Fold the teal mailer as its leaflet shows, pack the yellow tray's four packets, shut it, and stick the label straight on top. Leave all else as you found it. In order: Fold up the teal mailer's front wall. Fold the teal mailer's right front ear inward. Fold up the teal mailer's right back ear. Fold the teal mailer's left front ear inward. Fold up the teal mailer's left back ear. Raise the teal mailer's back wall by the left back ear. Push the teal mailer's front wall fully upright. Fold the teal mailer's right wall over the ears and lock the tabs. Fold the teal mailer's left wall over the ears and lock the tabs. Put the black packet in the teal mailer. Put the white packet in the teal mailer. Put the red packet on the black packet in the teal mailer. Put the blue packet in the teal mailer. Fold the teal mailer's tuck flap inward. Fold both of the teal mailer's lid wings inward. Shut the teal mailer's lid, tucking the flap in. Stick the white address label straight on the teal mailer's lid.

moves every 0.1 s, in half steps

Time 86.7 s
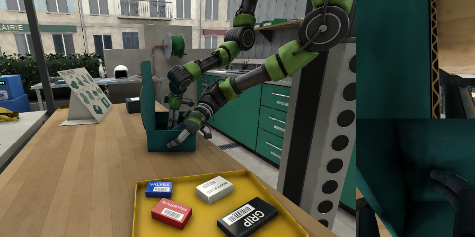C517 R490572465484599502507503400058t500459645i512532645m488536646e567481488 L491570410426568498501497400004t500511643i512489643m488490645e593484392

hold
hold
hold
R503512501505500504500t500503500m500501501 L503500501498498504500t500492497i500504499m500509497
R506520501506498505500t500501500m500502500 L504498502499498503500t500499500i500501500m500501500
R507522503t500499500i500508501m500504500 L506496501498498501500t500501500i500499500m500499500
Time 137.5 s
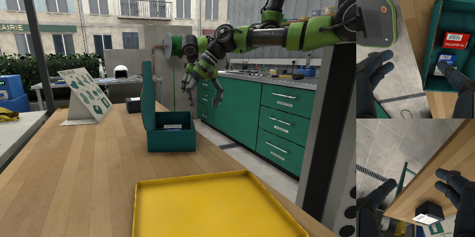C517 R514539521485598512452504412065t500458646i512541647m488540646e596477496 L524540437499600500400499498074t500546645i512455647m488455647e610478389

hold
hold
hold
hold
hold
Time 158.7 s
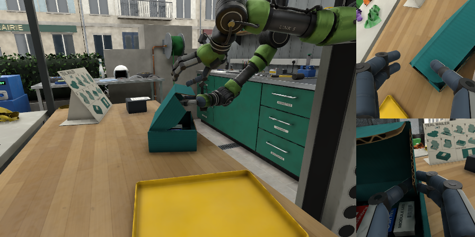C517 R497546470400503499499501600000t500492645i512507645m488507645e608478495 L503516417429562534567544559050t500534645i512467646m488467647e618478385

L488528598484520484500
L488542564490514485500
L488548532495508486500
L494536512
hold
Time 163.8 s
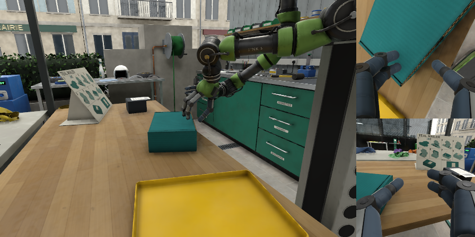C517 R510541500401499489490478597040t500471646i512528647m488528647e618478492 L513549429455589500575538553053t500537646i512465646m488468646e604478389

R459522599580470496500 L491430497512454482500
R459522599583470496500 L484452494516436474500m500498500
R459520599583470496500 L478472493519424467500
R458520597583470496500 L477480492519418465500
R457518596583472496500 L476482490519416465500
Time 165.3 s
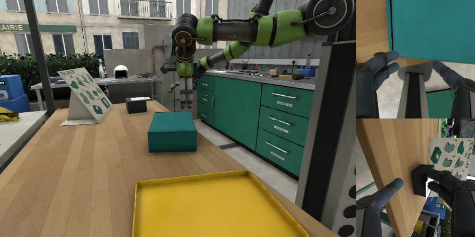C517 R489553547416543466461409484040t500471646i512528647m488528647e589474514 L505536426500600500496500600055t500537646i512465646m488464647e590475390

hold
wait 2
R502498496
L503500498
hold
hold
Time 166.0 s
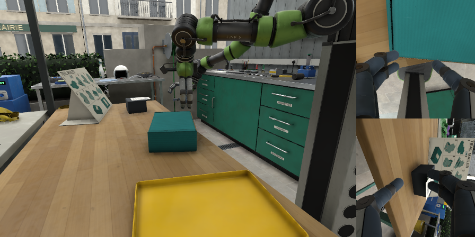C517 R489553547416543466460410484040t500471646i512528647m488528647e589474514 L505537426501600500496500600055t500537646i512465646m488464647e590475390

hold
B501499500
B508494500
B521486500
B533478500
B542472501
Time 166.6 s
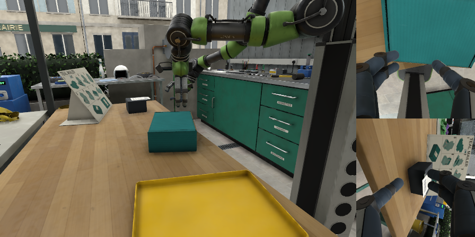C517 R483551551416542467461409484040t500471646i512528647m488528647e581474519 L499536430500600500496500600055t500537646i512465646m488464647e582475396

L487504506 B545470501
B543471500
L502498499 B534476500
B522484500
B509494500
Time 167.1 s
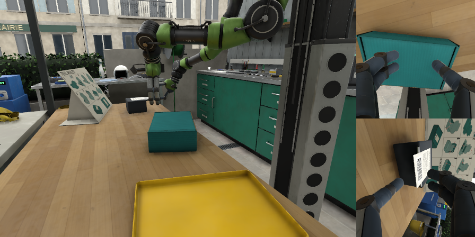C517 R460554566416543466460410485040t500471646i512528647m488528647e562474532 L476537445501600499496501600055t500537646i512465646m488464647e563475409

hold
hold
hold
hold
hold
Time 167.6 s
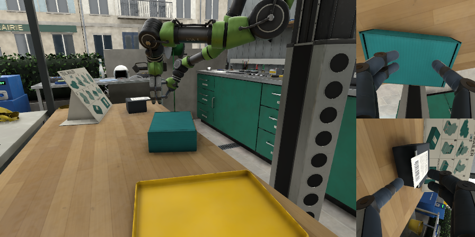C517 R462552564416542466461409484040t500471646i512528647m488528647e561474532 L478536443500600500496500600055t500537646i512465646m488464647e562475409

hold
hold
hold
hold
hold
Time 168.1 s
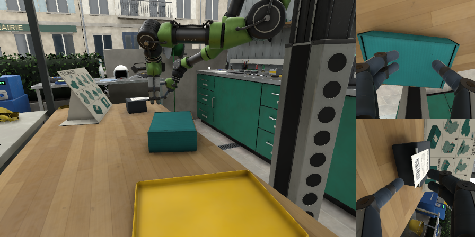C517 R461553565416543466460409484040t500471646i512528647m488528647e561474532 L477536444500600500496500600055t500537646i512465646m488464647e562475409

hold
hold
R502500503
R506498505500502500500
hold
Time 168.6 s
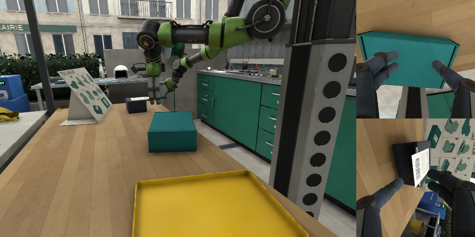C517 R461553565416543466460410484040t500471646i512528647m488528647e561474532 L477537444501600500496500600055t500537646i512465646m488464647e562475409

hold
hold
hold
hold
R484508491t500505500i500494500m500494500
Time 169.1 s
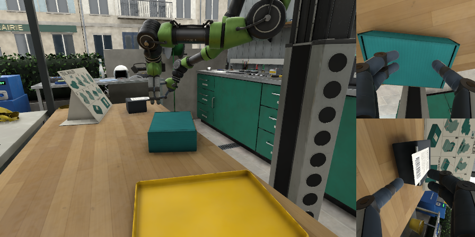C517 R461553566416543467460410485040t500471646i512528647m488528647e561474532 L477537444501600500496500600055t500537646i512465646m488464647e562475409

R468516486501500502500
R459520480t500505500i500494500m500494500
R460518481t500505500i500494500m500494500
R464516483t500505500i500494500m500494500
R470514484t500505500i500494500m500494500
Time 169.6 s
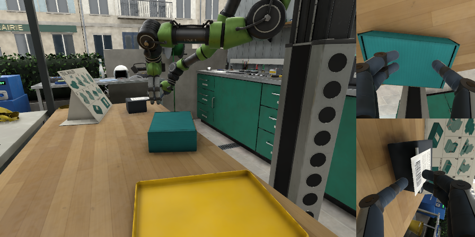C517 R453557562416542467461409484022t500479646i512518647m488518647e554471535 L477537444501600500496500600055t500537646i512465646m488464647e562475409

R480508489t500505500i500494500m500494500
Rt500505500i500494500m500494500
Rt500505500i500494500m500494500
Rt500505500i500494500m500494500
Rt500505500i500494500m500494500
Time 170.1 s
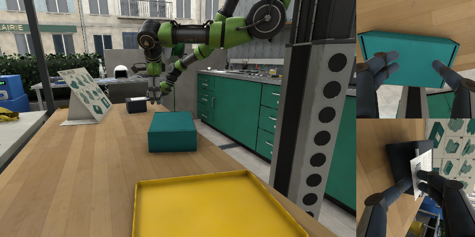C517 R451558562416542467461409484006t500487646i512509647m488510647e551470537 L477537444501600500496500600055t500537646i512465646m488464647e562475409

Rt500505500i500494500m500494500
Rt500505500
Rt500506500i500499499m500498499
Rt500503498i500496498m500496498
Rt500506496i500492496m500492496
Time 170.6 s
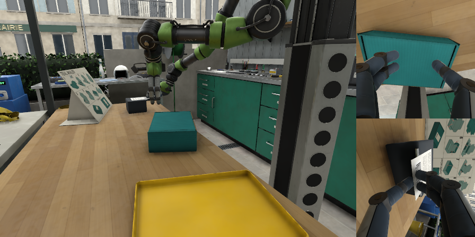C517 R451558562415542467461409484000t500490646i512508647m488507647e551470537 L477537444501600500496500600055t500537646i512465646m488464647e562475409

Rt500509495i500488495m500489495
Rt500511495
Ri500490496
R503500498
hold
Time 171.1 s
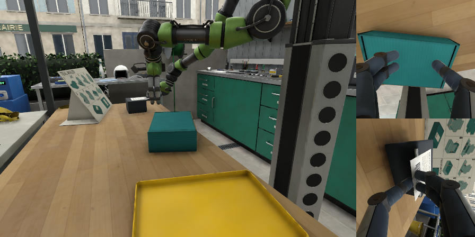C517 R451558562415542467461409484000t500491645i512506647m488506647e551470537 L477537444501600500496500600055t500537646i512465646m488464647e562475409

hold
R503482498501500497500
R502462496501502494500
R502438496503502493500t500509496
R502418496503500493500
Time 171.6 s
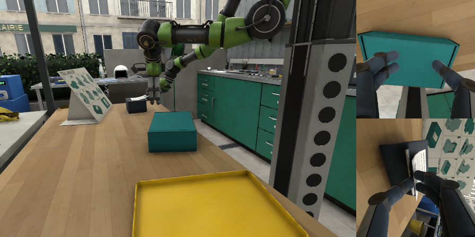C517 R451552561416545468458411484000t500493644i512505647m488505646e554471534 L477537444501600500496500600055t500537646i512465646m488464647e562475409

R501406494504500492500
R500402490503500493500
R508416477503502493500
R520430459501502494500
R540454431501506494500
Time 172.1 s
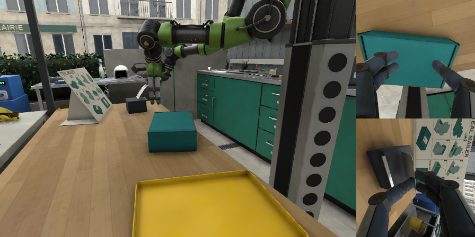C517 R453535557419550470453413483000t500493644i512505647m488505646e561475528 L477537444501600500496500600055t500537646i512465646m488464647e562475409

R557472407501508497500
R569486386500510500500
R577494376500510500500
R579498372500510500500
R582500373500510500500
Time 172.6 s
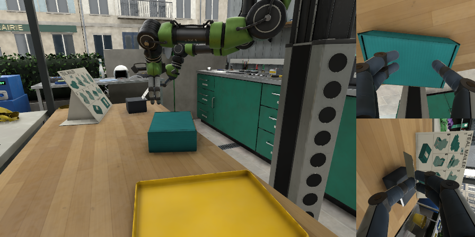C517 R466533534417551476451414486000t500493644i512505647m488505646e581479515 L477537444501600500496500600055t500537646i512465646m488464647e562475409

R579500372499510503500
R579500372499510503500
R575500370498510501500
R570502369498510501500
R562502365498510501500
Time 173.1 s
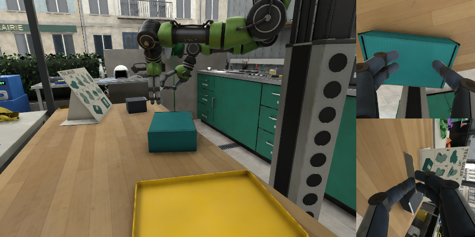C517 R481533508416551483450414490000t500493644i512505647m488505646e603476513 L477537444501600500496500600055t500537646i512465646m488464647e562475409

R555502362498510501500
R548500359498510501500
R542502357500510500500
R538502354500510500500
R537502353500510500500
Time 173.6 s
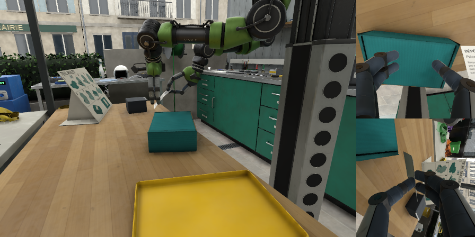C517 R490534479414551490450414493000t500493644i512505647m488505646e604476524 L477537444501600500496500600055t500537646i512465646m488464647e562475409

R538500352497510499500
R538500352497510499500
R539500353499510498500
R538502362499508498500
R528500400500506500500
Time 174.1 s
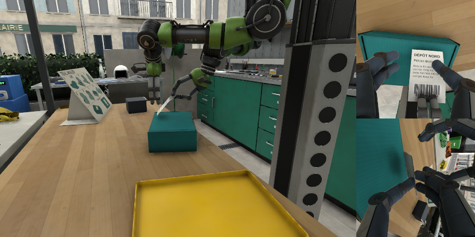C517 R497534450414551496449414497000t500493644i512505647m488505646e589478521 L477537444501600500496500600055t500537646i512465646m488464647e562475409

R516500445
hold
R505500497499500498500
R503498501
hold
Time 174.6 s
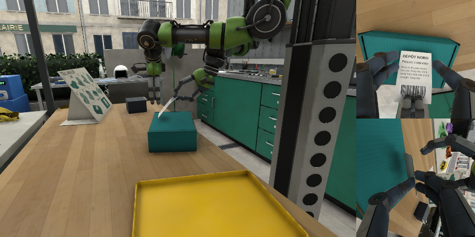C517 R498534445414551497449414498000t500493644i512505647m488505646e586478517 L477537444501600500496500600055t500537646i512465646m488464647e562475409

R501506502t500507497i500490495m500491496 Lt500492500i500508501m500509500
R504522502 Lt500497499i500502500m500503499
R509534503 L504502502t500489498i500508499m500508498
R517540503499498498500 L506506505t500495500i500505500m500505500
R524540503499498496500 L510514508
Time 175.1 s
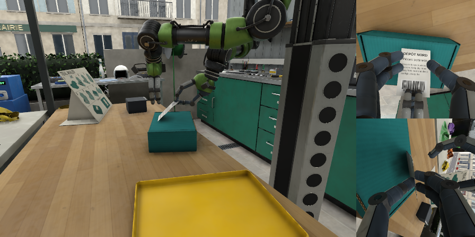C517 R499540446414551496449414498000t500492644i512505646m488505646e586478517 L477537444501600500496500600038t500527645i512472646m488473646e562475409

R526538502500500493500 L515522507i500501500m500500501
R526538502500500490500 L518532505t500490497i500508498m500507498
R523538501 L521542502t500499500i500502500m500502500
R520538501500500493500 L523550501t500496499i500504499m500504499
R514532500500500493500 L526552502t500504502i500498501m500498501
